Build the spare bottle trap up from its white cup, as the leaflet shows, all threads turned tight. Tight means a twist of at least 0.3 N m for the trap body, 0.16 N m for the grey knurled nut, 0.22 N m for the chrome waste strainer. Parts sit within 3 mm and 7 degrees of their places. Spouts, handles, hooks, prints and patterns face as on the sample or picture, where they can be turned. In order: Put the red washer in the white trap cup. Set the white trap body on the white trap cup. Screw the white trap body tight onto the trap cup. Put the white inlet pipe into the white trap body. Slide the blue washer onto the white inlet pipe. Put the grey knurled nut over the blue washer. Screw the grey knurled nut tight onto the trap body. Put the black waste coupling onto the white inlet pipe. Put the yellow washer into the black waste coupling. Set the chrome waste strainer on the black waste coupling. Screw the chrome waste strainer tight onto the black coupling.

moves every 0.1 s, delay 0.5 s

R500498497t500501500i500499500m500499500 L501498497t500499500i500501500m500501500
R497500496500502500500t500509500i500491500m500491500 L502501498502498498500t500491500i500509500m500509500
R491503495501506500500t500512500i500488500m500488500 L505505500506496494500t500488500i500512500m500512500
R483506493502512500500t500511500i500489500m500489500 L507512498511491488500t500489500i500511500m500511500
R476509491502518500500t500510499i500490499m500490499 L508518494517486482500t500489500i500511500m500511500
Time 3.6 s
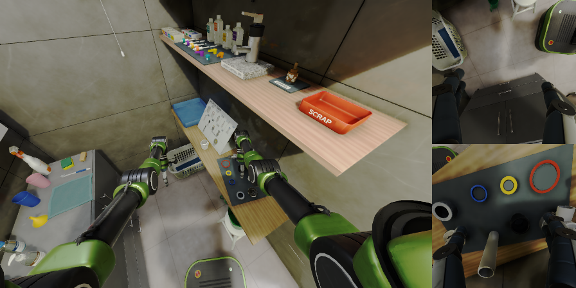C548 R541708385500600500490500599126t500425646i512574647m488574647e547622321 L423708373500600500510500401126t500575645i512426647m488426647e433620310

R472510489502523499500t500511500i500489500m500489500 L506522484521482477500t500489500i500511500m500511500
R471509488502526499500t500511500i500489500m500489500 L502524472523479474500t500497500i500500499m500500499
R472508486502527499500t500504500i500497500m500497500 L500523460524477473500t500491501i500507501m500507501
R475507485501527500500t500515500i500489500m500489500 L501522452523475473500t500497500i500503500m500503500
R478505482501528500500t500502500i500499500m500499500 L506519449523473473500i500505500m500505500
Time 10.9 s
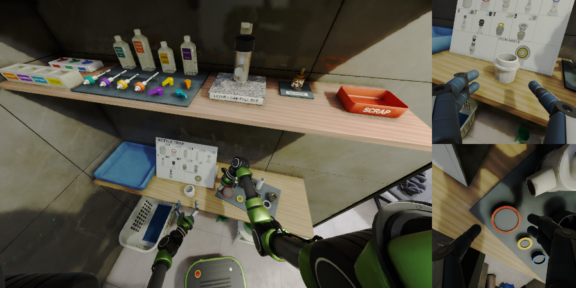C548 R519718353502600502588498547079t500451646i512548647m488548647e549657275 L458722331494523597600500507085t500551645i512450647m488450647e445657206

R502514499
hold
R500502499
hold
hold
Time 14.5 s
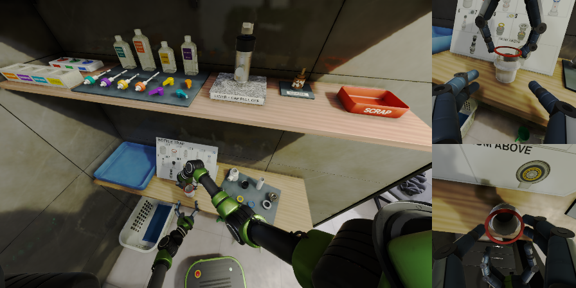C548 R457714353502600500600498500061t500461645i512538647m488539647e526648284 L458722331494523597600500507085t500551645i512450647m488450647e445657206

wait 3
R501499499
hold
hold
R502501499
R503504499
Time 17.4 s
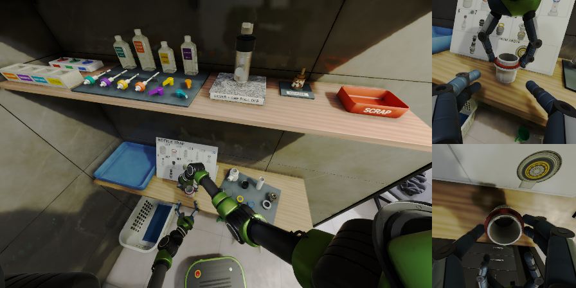C548 R458720353502600500600498499065t500458645i512540647m488541647e525648285 L458722331494523597600500507074t500545645i512454647m488454647e445657206

R520454507500502501500 L504509532
R537456514500503501500 L502509535
R552464519 L501508535
R563473523500503500500 L500507533
R567477525500503500500 L500506529
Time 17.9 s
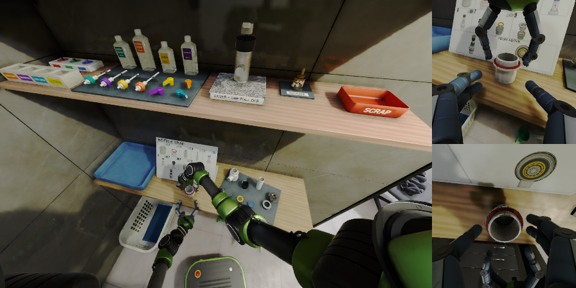C548 R458716353503600500600497497076t500453645i512546647m488546647e526649284 L459723334494522597600500507074t500546645i512455647m488455647e445659211

R569479526500503500500 L500504519
R569479526500503500500 L500502510
R568479526
R568479525500503500500
R568479526
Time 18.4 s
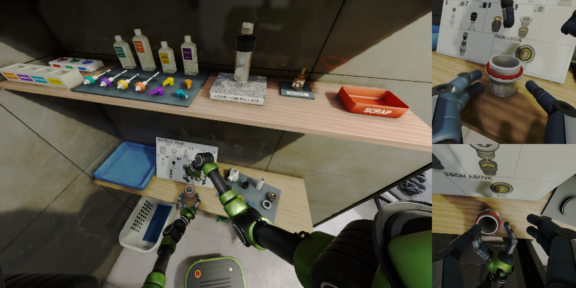C548 R475701360501600500600499494077t500453645i512547647m488547647e535651283 L459727347494522597600500507074t500546645i512455647m488455647e445661225

R569481526500503500500
R569488526500503500500
R567499525500503501500
R557518522
R544535516500502500500
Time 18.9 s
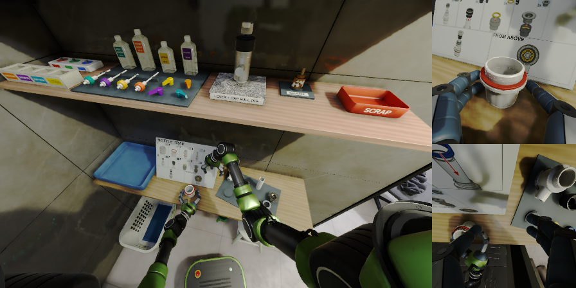C548 R504693371500600500599500489077t500453645i512547647m488547647e544651287 L459728351494523597600500507074t500546645i512455647m488455647e445661228

R527541509500502500500
R514536504
R506524501
hold
hold
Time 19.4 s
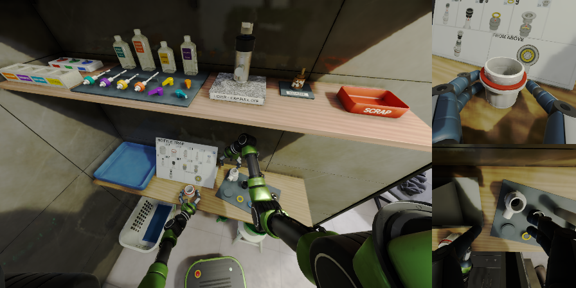C548 R527693380499600500599501486077t500453645i512547647m488547647e552649293 L459728351494523597600500507074t500546645i512455647m488455647e444661228

hold
hold
hold
hold
hold
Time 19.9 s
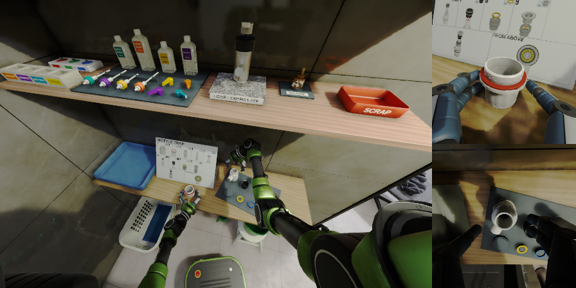C548 R533704382499600500599501485077t500453645i512547647m488547647e553649293 L459728351494523597600500507074t500546645i512455647m488455647e444661228

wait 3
R499499499
hold
hold
R499506499t500509500i500492500m500493499
R499513499t500512500i500488500m500489499
R499518499501501500500m500489500
R499518499t500504500i500497500m500497500
R499513498t500502500i500497500m500498500
R499507498t500504500i500497500m500497500
